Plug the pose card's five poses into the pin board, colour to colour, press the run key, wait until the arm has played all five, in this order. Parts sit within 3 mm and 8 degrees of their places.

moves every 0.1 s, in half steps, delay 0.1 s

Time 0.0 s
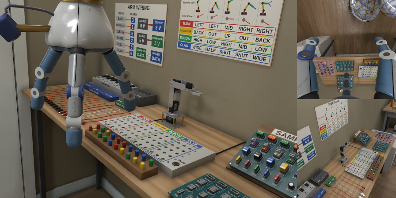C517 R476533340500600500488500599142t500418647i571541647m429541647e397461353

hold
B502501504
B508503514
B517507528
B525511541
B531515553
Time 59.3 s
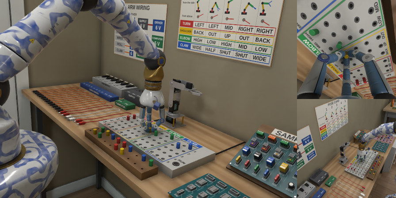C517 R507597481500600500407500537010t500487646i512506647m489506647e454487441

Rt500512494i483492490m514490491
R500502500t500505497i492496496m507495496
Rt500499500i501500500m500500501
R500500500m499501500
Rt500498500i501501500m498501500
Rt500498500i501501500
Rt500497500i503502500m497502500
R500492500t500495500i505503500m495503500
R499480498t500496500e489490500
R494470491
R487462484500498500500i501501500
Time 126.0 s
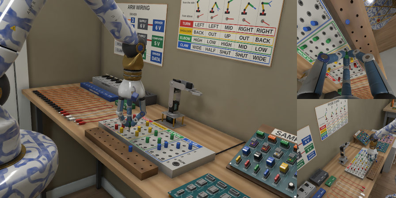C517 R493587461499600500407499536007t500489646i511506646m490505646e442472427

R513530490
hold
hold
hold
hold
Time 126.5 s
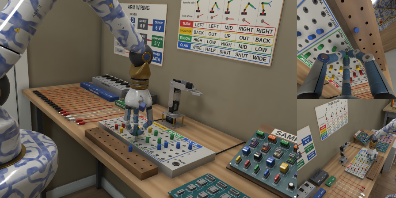C517 R495591459500600500407500536007t500489646i511506646m490505646e444473428

R499502503
R499504503
R499508503
R500510500
R500510500
R500510500
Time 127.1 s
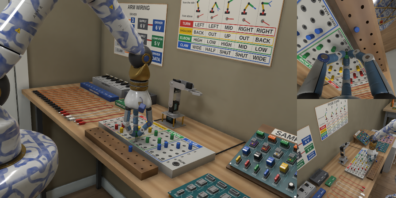C517 R495593460500600500407500536007t500489646i511506646m490505646e445474429

R500512500
R500512500
R500512500
R500512500
R500510500i483492490m515492491
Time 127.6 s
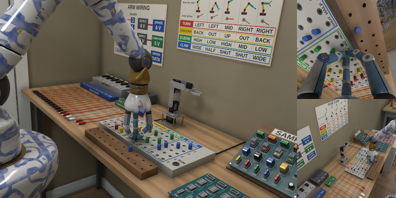C517 R495597460500600500407500536007t500489646i511506646m490505646e447476431

R499508498
hold
R500502500
hold
Ri484492490m515493491
Rt500505498i492496496m507497497
R500500500t500499500i500500501m500500501
Ri501500500m499500500
Rt500498500i501501500m499501500
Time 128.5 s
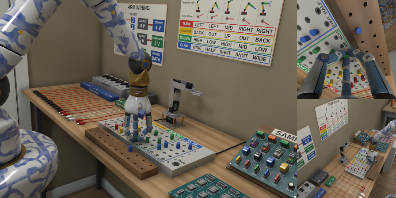C517 R495597460500600500407500536011t500487646i512506647m488506647e447476431

R500500500t500498500i501501499m498501499
Rt500497499i502502499m497502499
R500490500t500495500i505503500m496503500
R499480498i504502500
R498470490t500497501
R496464478
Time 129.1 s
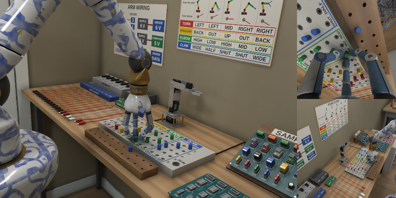C517 R495594460500600500407500536020t500482646i516509646m485509646e445474429

R491472456
R488492432
R487510430
R490520446
R493518471
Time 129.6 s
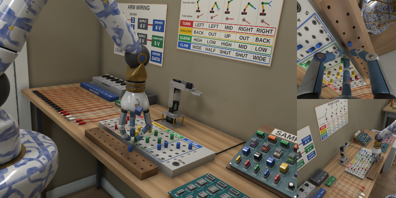C517 R492592446500600500407500536021t500481646i516509646m484509646e443470421

hold
hold
R500502500
R500512500t500504500i496498500m504498500
R499522498
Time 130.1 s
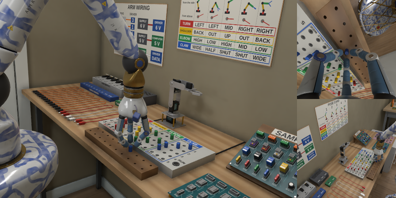C517 R491595444500600500407500536018t500483646i515508646m485509647e444470421

R499522498t500505500m504497500
R500514500t500504500i496498500m504497500
Rt500504500i496498500m504497500
Rt500504500i496498500m505498500
Rt500502499i497498498m504498498
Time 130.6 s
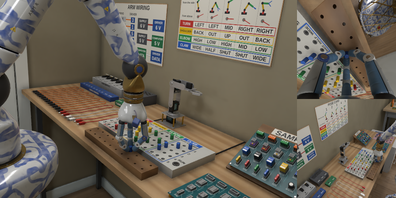C517 R491598444500600500407500536009t500488647i512507647m489506648e445471422

R500498500t500507496i491495494m510495494
R500488500t500511493i485491490m515491489
R500472500t500512493i484491490m516491489
R500452500
R504442499m514492491
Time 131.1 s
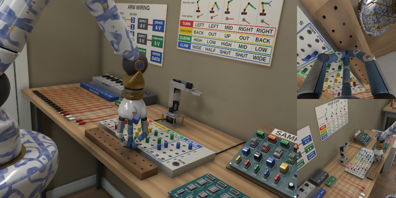C517 R491592444500600500407500536007t500489646i511506646m491505646e442469420

R520452492
R541470484e503500497
R561486476
R576496470
R585504465
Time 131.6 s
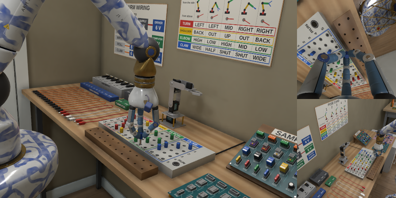C517 R505585438499600500407500536007t500489646i511506646m491505646e445470418

R581510466
R559526475
R537538484
R517530493
hold
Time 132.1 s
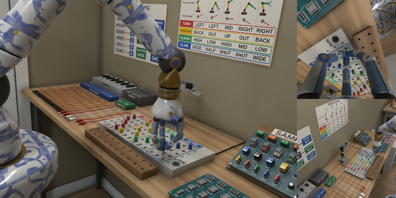C517 R517591433499600500407499536007t500489646i511506646m491505646e456477419

hold
hold
R500500500
R500502500
R499504503
R499508503
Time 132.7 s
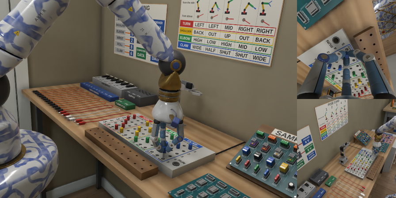C517 R517592433500600500407500536007t500489646i511506646m491505646e456477419

R498510501
R500510500
R500510500
R500512500
R500512500
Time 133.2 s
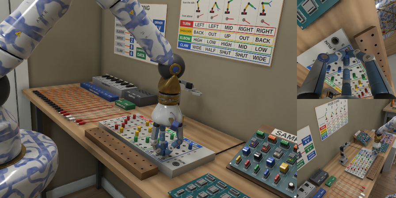C517 R516595433500600500407500536007t500489646i511506646m491505646e457478419

R500512500
R500510500
R500510500
R500508500
hold
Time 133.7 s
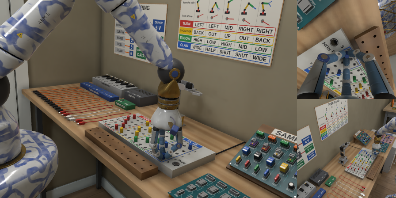C517 R516597433500600500407500536007t500489645i511506646m491505646e459479420

hold
R500500500t500507496i488494493m510495494
Rt500502499i496498498m503498498
Rt500499500i501500500m499500500
Rt500499500i501501500m499501500
R500498500t500498500i502501500m499501500
R500496500t500498500i502501500m498501500
R500486500t500496500i503502500m497502500
R502476499t500497500m496502500
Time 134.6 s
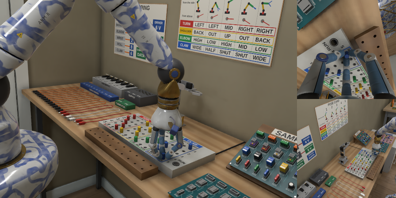C517 R516597433500600500407500536013t500485646i514507646m488506646e458478420

R509466490493500498500m496502500
R521466477486500497500t500498500m497502500
R538482459482500498500
R550504448482500498500e524526516
R540522459481500497500i501501500
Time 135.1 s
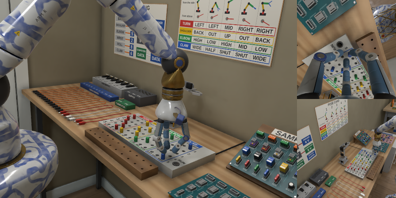C517 R522590427501600491407504536021t500482646i516509646m484509646e459480421

R520526479483500496500
R506516493490500495500
R501506497495500498500
hold
hold
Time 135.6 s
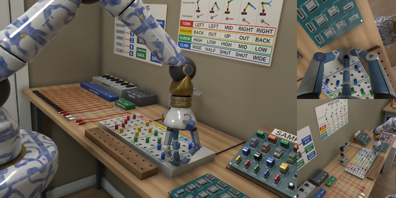C517 R526594422503598481407510535022t500481646i517510646m484509646e461483425

R501510502
R499518503
R499518503
R500512500
R500508500t500500501m499501501
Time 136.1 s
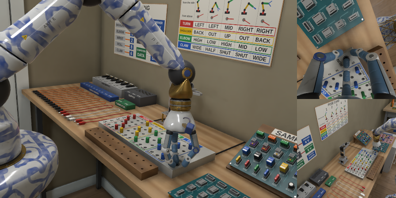C517 R526597422503598481407510535021t500481646i517510646m485509646e462484426

R500504500
R499496498
R499488498m496502503
R500474500
R500466500
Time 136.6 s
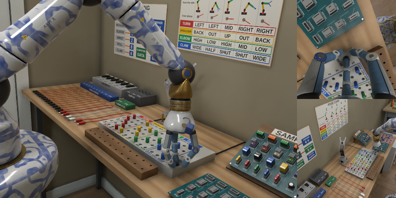C517 R526596422503598481407510535022t500481647i517510646m483509647e461483425

R500476500m500500499
Rm501500499
hold
hold
R499478498t500497500i502501500m498501500
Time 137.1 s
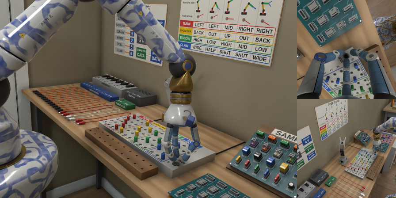C517 R526592422503598481407510535022t500481647i517510646m483510647e460482424

R495454493t500491500i507504500m493504500
R482438481t500486500i511507500m488506500
R468434467t500483500i515509501m485508500
R455442456t500484500i515509501m485509500
R446452446i511506500
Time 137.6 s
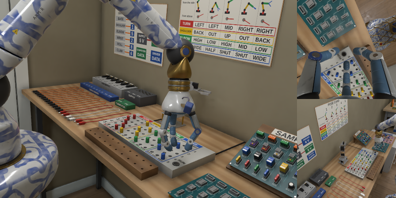C517 R521579418504598481407510535052t500465647i529517647m471516647e450472418

R443458443
R444460445
R452468454
R467478466
R484488481
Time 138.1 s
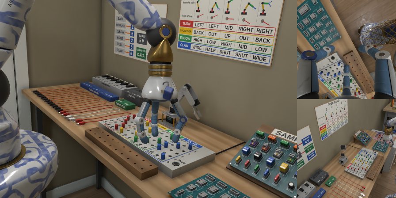C517 R508569405504598481407511535070t500458647i537521647m463522647e436464408

hold
hold
R501500502501500502500
hold
hold
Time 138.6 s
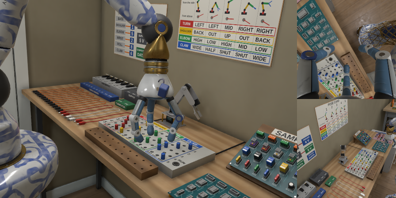C517 R506568403503598481407510535070t500457647i537521647m463522647e436464408

hold
hold
hold
hold
hold
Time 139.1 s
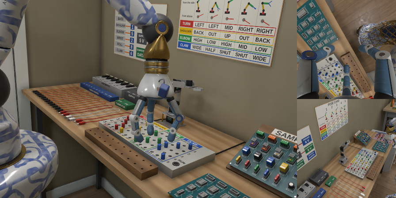C517 R506568403503598481407509535070t500457647i537521647m463522647e436464408

hold
hold
hold
hold
hold
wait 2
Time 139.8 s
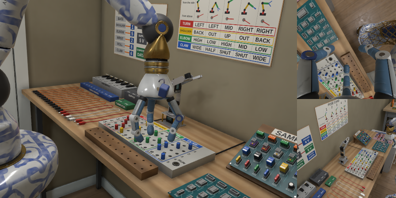C517 R506568403503598481407509535070t500457647i537521647m463522647e436464408

hold
hold
hold
hold
hold
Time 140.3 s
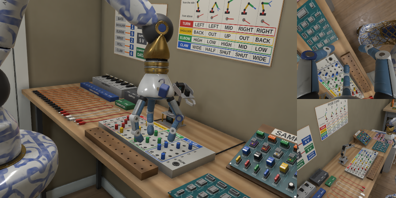C517 R506568403503598481407509535070t500457647i537521647m463522647e436464408

hold
hold
hold
hold
hold
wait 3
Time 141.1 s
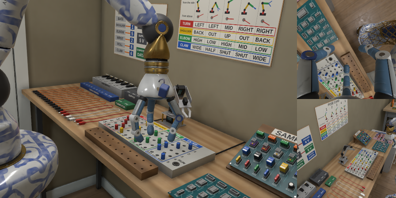C517 R506568403503598481407509535070t500457647i537521647m463522647e436464408

hold
hold
hold
hold
hold
